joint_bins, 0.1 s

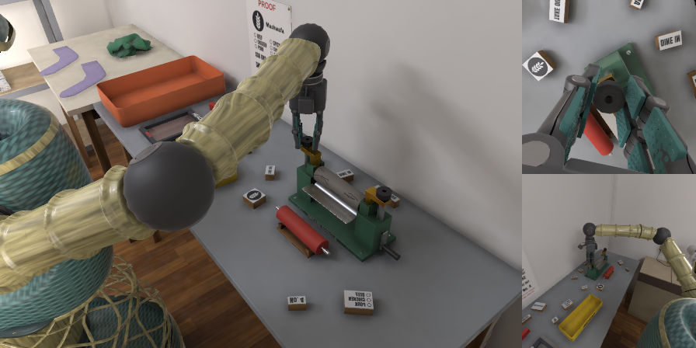R joints 118 11 81 84 118 89 -12, 718 160 180, -1 1 -100, 99 -14 -1, 28. Torso joints 410. Camera 692 -680 722, -9 79 -61, 100 6 -6

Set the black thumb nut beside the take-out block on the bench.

125 128 133 128 124 132 89 45 128
